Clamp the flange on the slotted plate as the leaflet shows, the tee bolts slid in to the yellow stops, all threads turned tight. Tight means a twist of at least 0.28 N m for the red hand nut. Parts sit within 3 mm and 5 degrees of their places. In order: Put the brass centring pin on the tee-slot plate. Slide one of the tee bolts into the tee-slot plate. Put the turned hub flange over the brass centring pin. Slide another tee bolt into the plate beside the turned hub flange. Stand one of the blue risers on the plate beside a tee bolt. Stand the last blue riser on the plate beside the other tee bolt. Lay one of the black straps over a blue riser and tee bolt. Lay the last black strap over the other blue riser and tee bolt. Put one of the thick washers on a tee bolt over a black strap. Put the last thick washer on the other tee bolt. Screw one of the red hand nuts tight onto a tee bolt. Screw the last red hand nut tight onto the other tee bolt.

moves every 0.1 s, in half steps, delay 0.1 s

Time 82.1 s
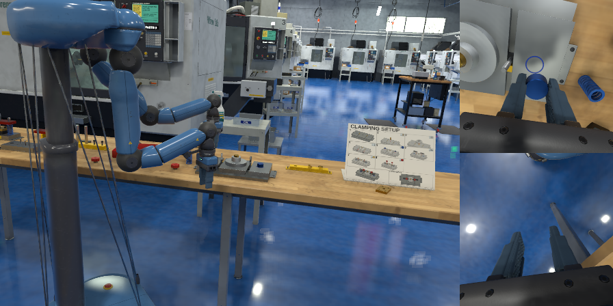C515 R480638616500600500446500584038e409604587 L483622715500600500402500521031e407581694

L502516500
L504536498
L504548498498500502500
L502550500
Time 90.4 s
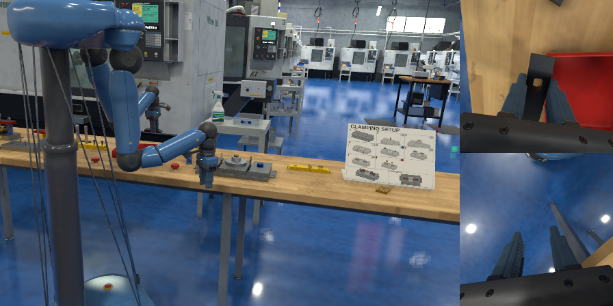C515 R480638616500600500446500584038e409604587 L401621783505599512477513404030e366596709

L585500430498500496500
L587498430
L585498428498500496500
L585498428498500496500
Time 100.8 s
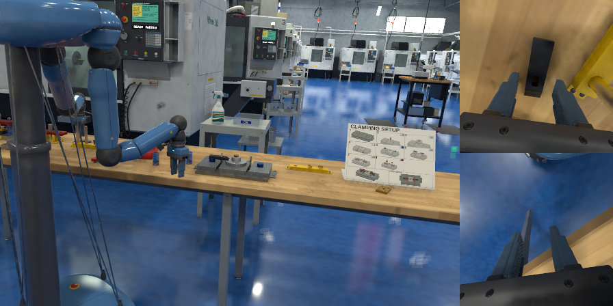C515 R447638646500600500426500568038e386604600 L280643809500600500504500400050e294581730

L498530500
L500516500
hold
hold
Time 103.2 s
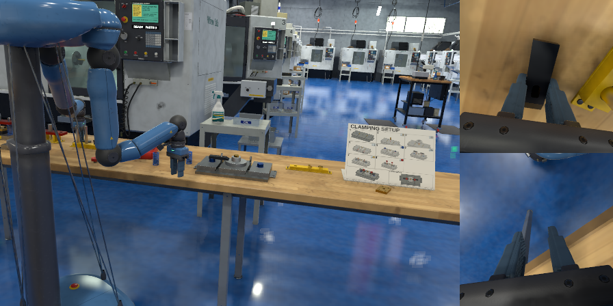C515 R447638646500600500427500568034e386604600 L280649809501600500504500400030e294581731

R539460532511538487500 L526454501494500496500
R556454546516556489500 L536452496494498496500
R569460555514568495500 L540458492494496498500
R573476559508578504500 L538464490496496498500
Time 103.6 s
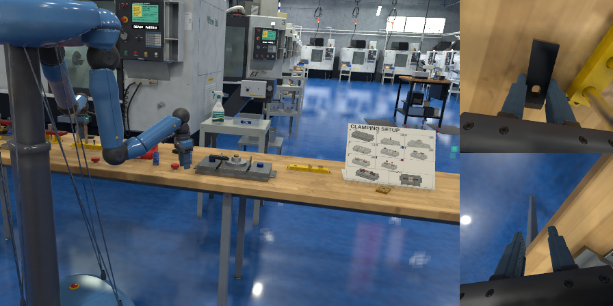C515 R457629654510599507454498589034e391603604 L286640809502600496505496400030e296580732

R575488561502582510500 L538468488500496498500
R575494563503582512500 L537468484
R573498561501582512500 L539468480504496500500
R571500559495582514500 L539470476506496500500
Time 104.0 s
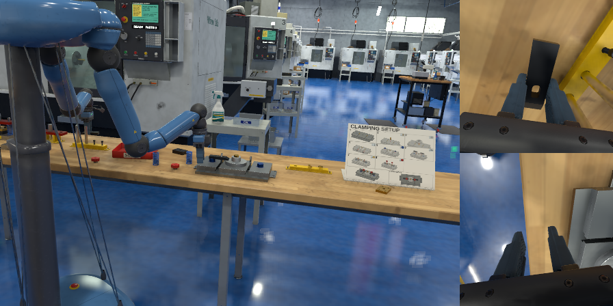C515 R473627668506600504514495599034e409598618 L294633806503600496507495400030e299583730

R573498561495582512500 L539472474508498500500
R575498563498582504500 L541474474508498500500
R565500555502572500500 L543476472510498500500
R550502542502556498500 L543478472510500502500
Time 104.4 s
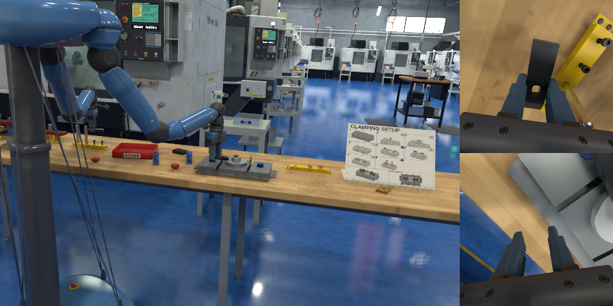C515 R491627683500600500573501568034e429583634 L305627800503600503510503401030e304590720

R531504525502536498500 L541480472512502501500
R512502509502516500500 L539482472512504501500
L539484472512504501500
L539484474512504499500
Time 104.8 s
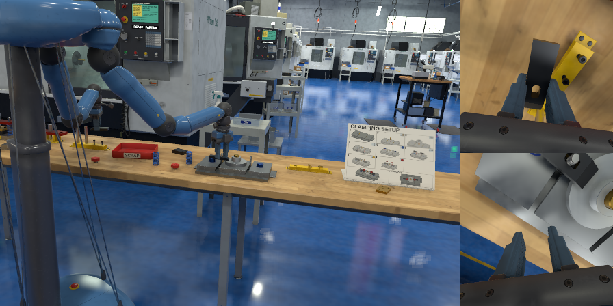C515 R495627686500600500584500555034e433580637 L313624794501599512508511401030e307593714

L541486474514506499500
L547486472514510501500
R500500500 L555486468516514503500
L560488465518516503500
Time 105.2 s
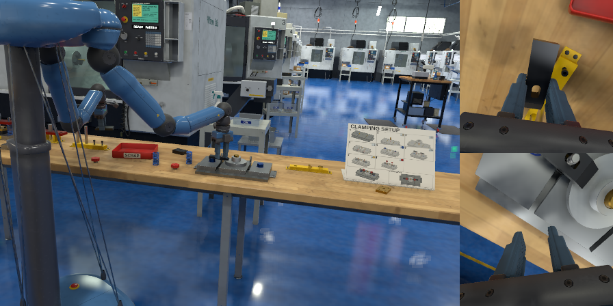C515 R495627686500600500583500555034e433580637 L322621788502598522502522402030e310597705

L566490463518520503500
L572488461518524505500
L580490460518528505500
L586494460516534505500
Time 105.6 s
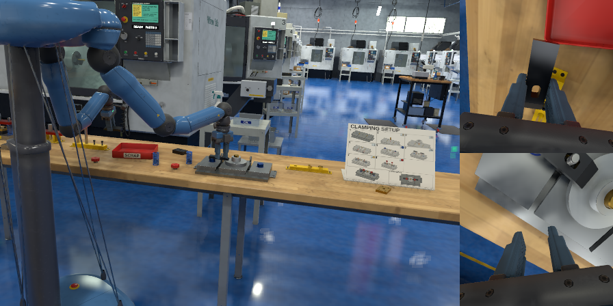C515 R495628686500600500583500555034e433580637 L338619780503593535485535408030e312601694

L590496460514538503500
L594496458510542504500
L588498458506540502500
L580498462502536500500
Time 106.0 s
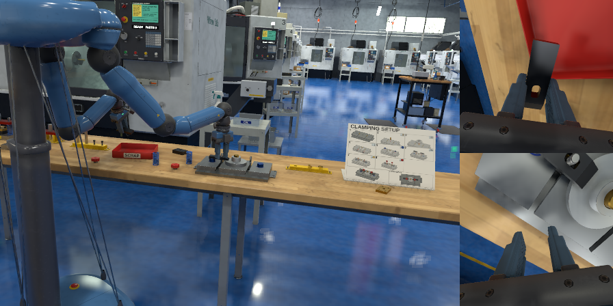C515 R495628686500600500583500555034e433580637 L358619771511590542457543420030e314602686

L576498461496534500500
L580498456492534500500
L586498450488532499500
L590498444484528499500
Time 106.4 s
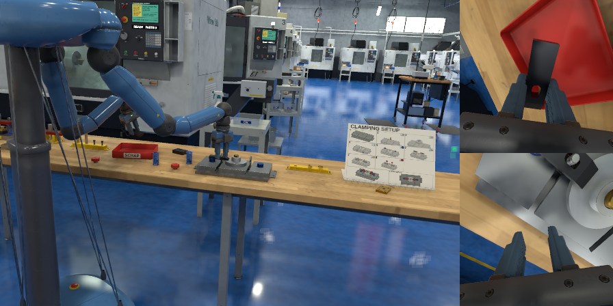C515 R495628686500600500583500555034e433580637 L378619760522592533436539434030e319601687

L589496440482524503500
L585494440480520505500
L583494440480516507500
L583494438482514511500
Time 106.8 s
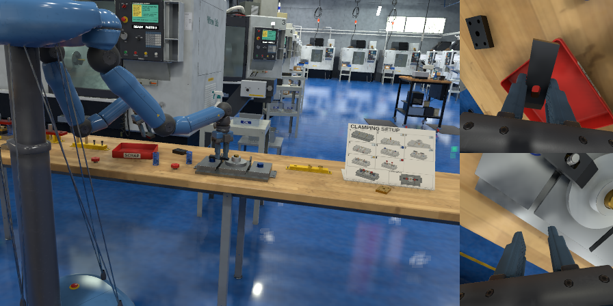C515 R495628686500600500583500555034e433580637 L398618747522596516425527440030e329598692

L581492438485512515500
L579492440487510517500
L572492449489508517500
L556494459493506514500
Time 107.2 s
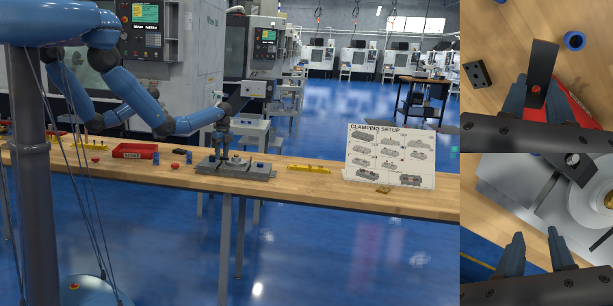C515 R495628686500600500583500555034e433580637 L413618736512599506418513444030e341593694

L535494474496504508500
L514496489498502502500
hold
hold
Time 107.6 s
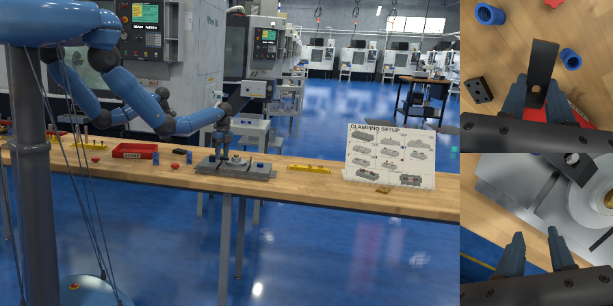C515 R495628686500600500583500555034e433580637 L420617731506600503416507446030e350588695

hold
hold
hold
R502500498
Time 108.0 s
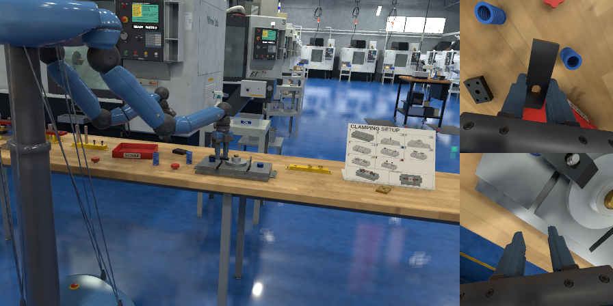C515 R495628686500600500583500555034e433580637 L420617731507600503416507446030e350588695

hold
hold
hold
B500499500
B500496502
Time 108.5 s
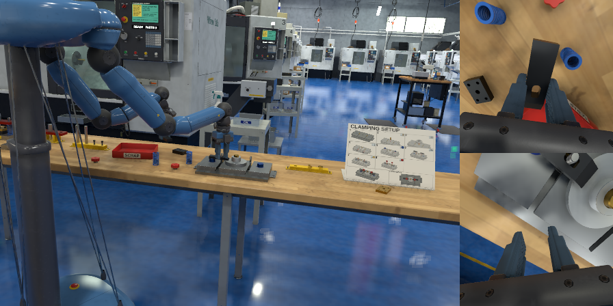C515 R495628686500600500583500555034e433580637 L420617731507600503416507446030e350588695

B501492505
B501487507
B501482509
B501478511
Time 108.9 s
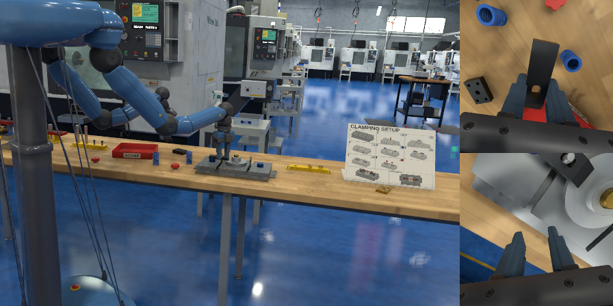C515 R497628686500600500583500556034e435580636 L421617730507600503417507445030e351588693

B502474513
B502470515
B503466517
B503463519
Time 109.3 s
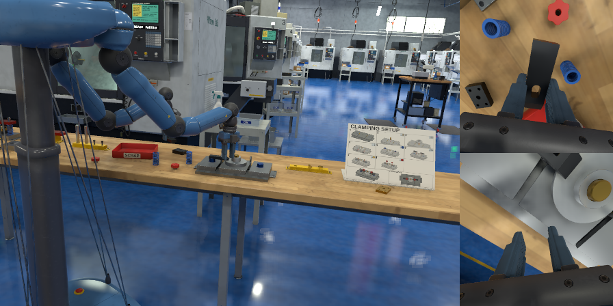C515 R505628685500600500580500561034e446580632 L427617726506600504420507441030e360588685

B503459521
B503456523
B504453525
B505449526
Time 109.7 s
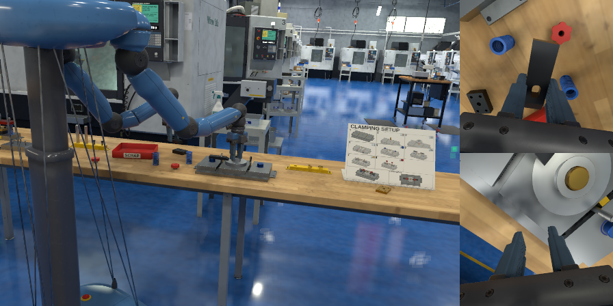C515 R514628685500600500576500565034e457580629 L433617721506600504424507436030e367588678

B505446528
B505444529
B505442530
B505440531
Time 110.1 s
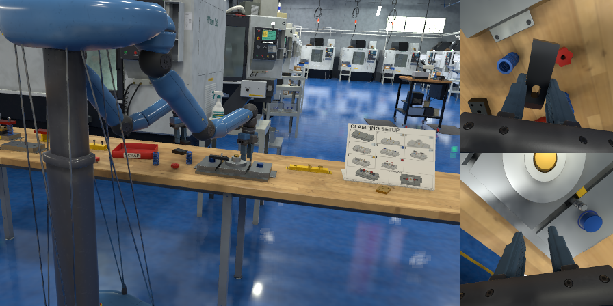C515 R527628687500600500570500572034e474580626 L444617715506600504430507429030e381588666

B505439532
B506437533
B506436533
B506434534
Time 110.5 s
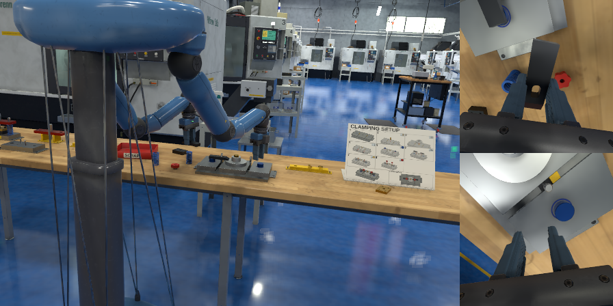C515 R542627689500600500562500578034e495580624 L456617709505600505437507423030e399588655

B506433534
B506433535
B506434535
B506434534
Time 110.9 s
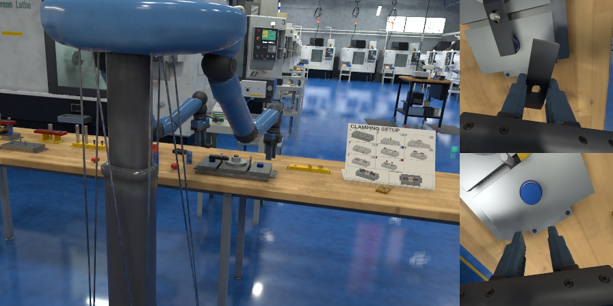C515 R558628694500600500554500584034e518580624 L470617705505600506446507416030e418588644

B506434534
B506435534
B506436533
B506437532
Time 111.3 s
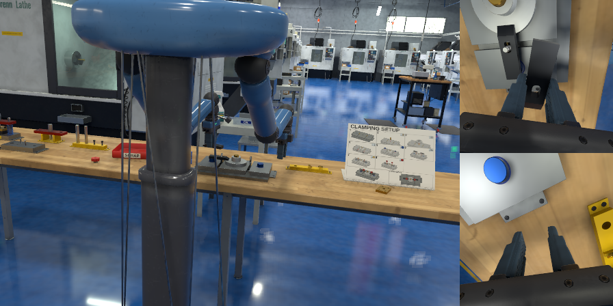C515 R572628700500600500545500590034e540580626 L484617702504600506455507411030e439588636

B506439532
B505441531
B505443529
B504446528
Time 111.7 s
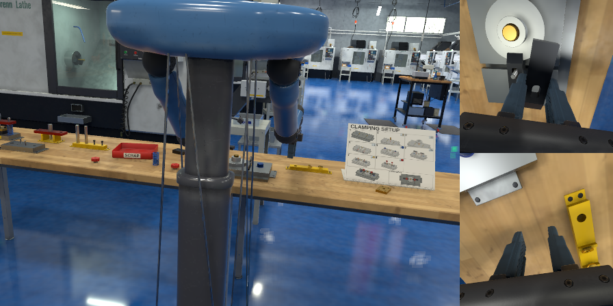C515 R585628707500600500536500593034e561580631 L497617700503600506463507407030e459588631

B504449527
B504451525
B504454523
B503457522
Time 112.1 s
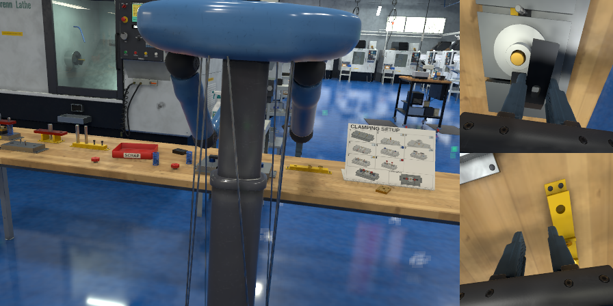C515 R596628714500600500528500596034e577580636 L508617700503600507471507405030e476588627

B503461521
B503465519
B503469516
B502472514
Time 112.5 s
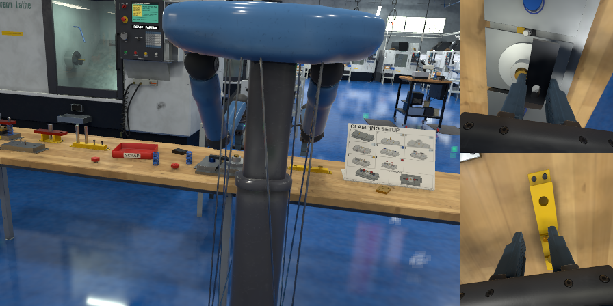C515 R603628720499600500522500598034e590580641 L517617700502600507477507403030e490588626

B501477512
B501481510
B501485507
B501489505
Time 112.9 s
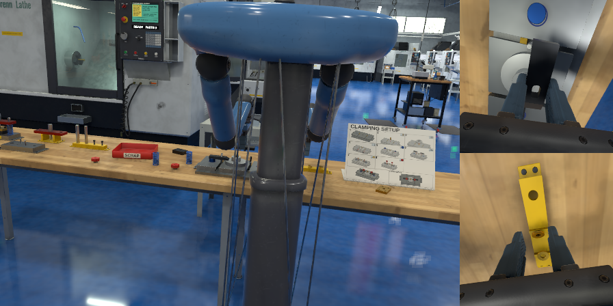C515 R607628723500600500519500598034e597580644 L522617701502600507480507402030e498588625

B500494503
hold
hold
R500500496502500504500
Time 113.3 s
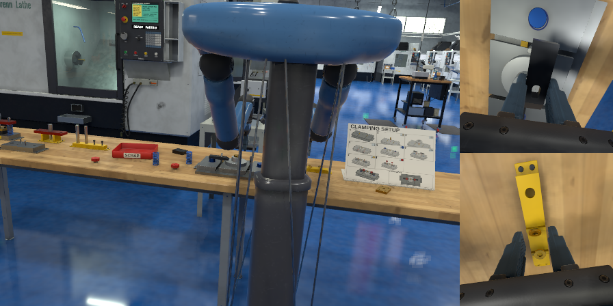C515 R608628724500600500518500598034e600580645 L523617701502600507481507402030e500588625

R504504496502502510500
R510508496503502518500
R514510493505502524500
R514512491505502526500
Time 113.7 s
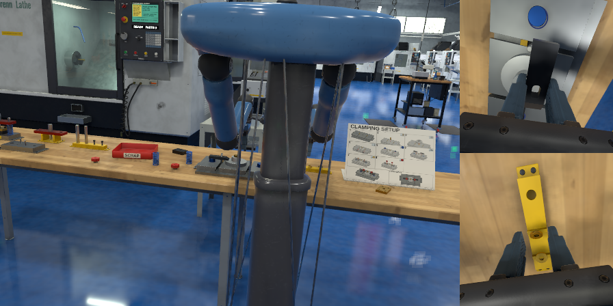C515 R609629723490599502519500598034e602580644 L522617701502600507481507402030e500588625

R514510491505502528500
R512508493505502526500
R510508494505502522500
R506506494503502516500
